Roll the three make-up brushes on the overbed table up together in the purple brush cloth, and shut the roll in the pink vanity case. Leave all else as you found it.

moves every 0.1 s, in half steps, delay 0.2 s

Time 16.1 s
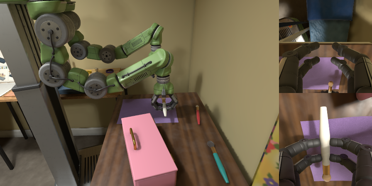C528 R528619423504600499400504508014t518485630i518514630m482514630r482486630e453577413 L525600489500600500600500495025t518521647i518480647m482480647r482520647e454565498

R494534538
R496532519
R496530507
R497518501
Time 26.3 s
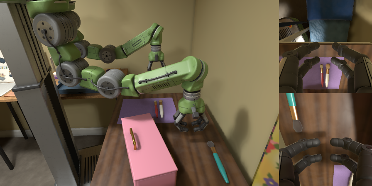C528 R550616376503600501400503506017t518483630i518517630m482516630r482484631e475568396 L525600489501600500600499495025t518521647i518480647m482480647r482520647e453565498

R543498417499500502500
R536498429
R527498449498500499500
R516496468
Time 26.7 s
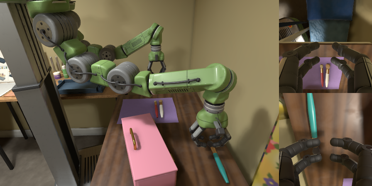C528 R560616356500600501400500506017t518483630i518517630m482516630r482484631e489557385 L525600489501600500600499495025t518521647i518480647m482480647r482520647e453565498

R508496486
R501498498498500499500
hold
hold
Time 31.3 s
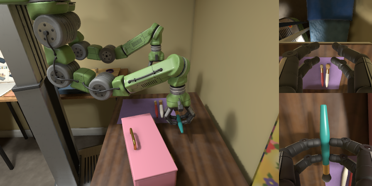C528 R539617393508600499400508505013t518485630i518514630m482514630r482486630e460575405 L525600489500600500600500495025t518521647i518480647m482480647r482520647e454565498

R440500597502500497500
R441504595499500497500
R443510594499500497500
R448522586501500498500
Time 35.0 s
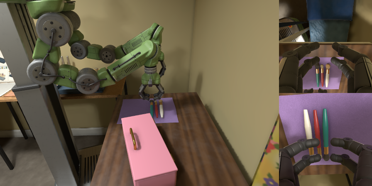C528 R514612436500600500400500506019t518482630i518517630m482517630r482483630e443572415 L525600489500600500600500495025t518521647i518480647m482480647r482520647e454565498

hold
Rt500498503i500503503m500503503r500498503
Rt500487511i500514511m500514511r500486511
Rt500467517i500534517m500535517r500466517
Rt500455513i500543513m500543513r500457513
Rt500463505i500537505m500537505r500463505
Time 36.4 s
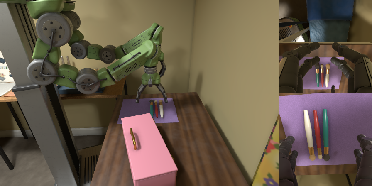C528 R514612435500600500400500506126t518426647i518574646m482574647r482426647e443572415 L525600489500600500600500495025t518521647i518480647m482480647r482520647e454565498

R554504559498488499500t500508500i500489500m500489500r500511500 L524516535500488500500
R564502569501486498500t500505500i500488500m500489500r500511500 L529520542500484500500
R570502575501482498500t500504500i500488500m500489500r500511500 L533522547500482500500
R573502577501482498500t500505500i500488500m500489500r500511500 L536526550501482498500
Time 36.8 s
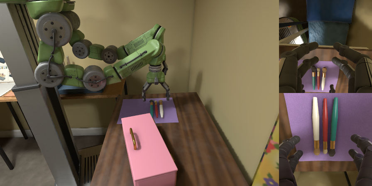C528 R522612443499600499400499499104t518440647i518560647m482560647r482439647e452570419 L529602494500600500600500501030t518524647i518477647m482477647r482523647e457567500

R575502578501482498500t500507500i500488500m500489500r500511500 L537526551501480498500
R575502578501482498500t500508499i500488500m500489500r500511500 L536524550501480498500
R574502580502482497500t500508500i500488500m500489500r500511500 L534524549501482498500
R570502575502484497500t500509500i500488500m500488500r500512500 L531522543500484500500
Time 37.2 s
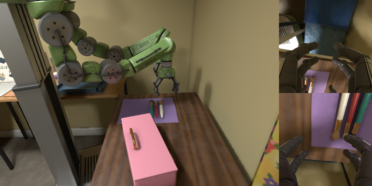C528 R535613457499600499401499488086t518445647i518547647m482548647r482451647e469566429 L536607503500600500599500512031t518524647i518477647m482477647r482523647e463568505

R562502565502484497500t500509500i500488500m500488500r500512500 L525516537500486500500
R551502552502488497500t500509500i500489500m500488500r500512500 L518512529501488498500
R535500539502492497500t500511500i500495500m500494500r500506500 L511510520501492498500
R519498523502494497500t500512500i500496500m500494500r500506500 L507504511501496498500
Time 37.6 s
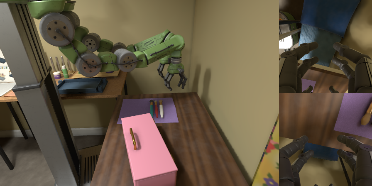C528 R551614473498600499403498476060t518456647i518532647m482535647r482465647e484557440 L543613513499600500597501525031t518524647i518477647m482477647r482523647e468564509

R507498508t500512500
Rt500503499i500494499m500493499r500508499
Rt500502500i500499500m500499500r500501500 L496498500
Rt500503500i500501500
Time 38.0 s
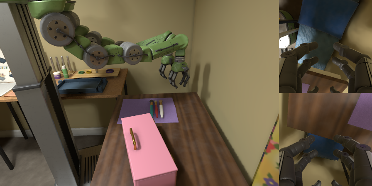C528 R558615481500600499405499470036t518472647i518524647m482524647r482475647e490552444 L547615517499600500595500530031t518524647i518477647m482477647r482523647e470562511

Rm500502500r500498500
hold
R497498498 L496496500
hold
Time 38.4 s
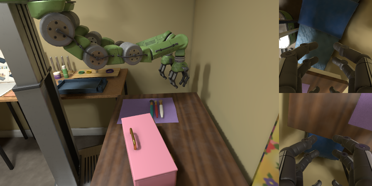C528 R558615481500600500405500470031t518476647i518523647m482523647r482477647e490552444 L546615517500600500595500530031t518524647i518477647m482477647r482523647e470563511

hold
R497498498
hold
B500500499
B497500491
B491500476
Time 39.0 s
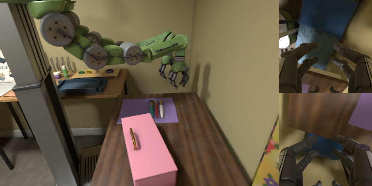C528 R558615481500600500405500470031t518477647i518523647m482523647r482477647e489552444 L546615517500600500595500530031t518524647i518477647m482477647r482523647e470563511

B484499459
B478499445
B474499436
B473500432
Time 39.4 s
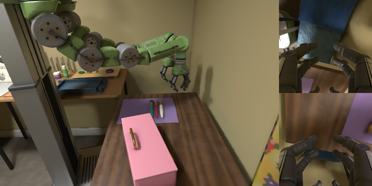C528 R556615466500600499402500478031t518477647i518523647m482523647r482477647e485553437 L547615503499600500598501522031t518524647i518477647m482477647r482523647e470563505

B474500433
B477500439
B481500451
B487500465
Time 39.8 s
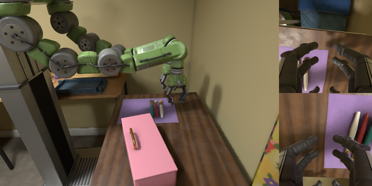C528 R544615430500600500400500498031t518477647i518523647m482523647r482477647e470553417 L542614468500600501600500502031t518524647i518477647m482477647r482523647e468563486

B494500482
hold
hold
hold
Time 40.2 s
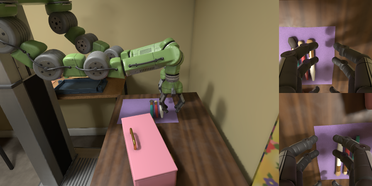C528 R536615416500600500400500507031t518477647i518523647m482523647r482477647e460552407 L539614454500600501600500493031t518524647i518477647m482477647r482523647e466562476

hold
hold
hold
hold
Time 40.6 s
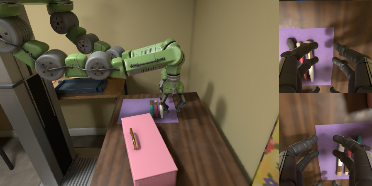C528 R537615416500600500400500506031t518477647i518523647m482523647r482477647e460552407 L540615454500600501600500494031t518524647i518477647m482477647r482523647e466563476

hold
hold
R497518505500498500500 L497518505500498500500
R498534511 L496536507
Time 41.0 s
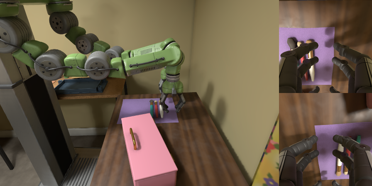C528 R537615416500600500400500506031t518477647i518523647m482523647r482477647e460552407 L539615454500600501600500494031t518524647i518477647m482477647r482523647e466563476

R499540509500498500500 L496542507498498499500
R499534506501498498500 L497536505498498499500
R496530502 L496532502
R496526500 L496526500
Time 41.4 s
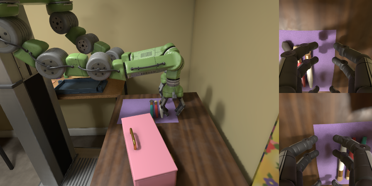C528 R537622418499600500400499505031t518477647i518523647m482523647r482477647e461554408 L539622455500600500600500495031t518524647i518477647m482477647r482523647e465565477

R497514498 L496514500
hold
L497504501
hold
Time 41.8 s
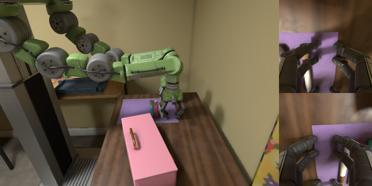C528 R538626418501600500400501505030t518477647i518523646m482523646r482477647e461555408 L539626455500600500600500495030t518524647i518477646m482477646r482523646e465566477

Rt500499500
Rt500503500i500498500m500498500r500502500 Lt500497500i500502500m500502500r500498500
Rt500505500i500496500m500495500r500505500 Lt500495500i500504500m500504500r500496500
Rt500505500
Rt500505500i500496500m500495500r500505500 Lt500495500i500504500m500504500r500496500
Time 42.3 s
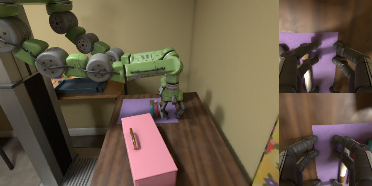C528 R538626418501600500400501505028t518478647i518523646m482522646r482478646e461555408 L539626455500600500600500496028t518522646i518477646m482477646r482522646e465565477

R496504500t500505500i500496500m500495500r500505500 Lt500496500i500504500m500504500r500496500
Rt500505500i500496500r500505500 Lt500496500i500504500m500504500r500496500
Rt500505500i500496500m500495500r500504500 Lt500496500i500504500m500504500r500496500
Rt500505500i500496500m500496500r500504500 Lt500496500i500504500m500504500r500496500
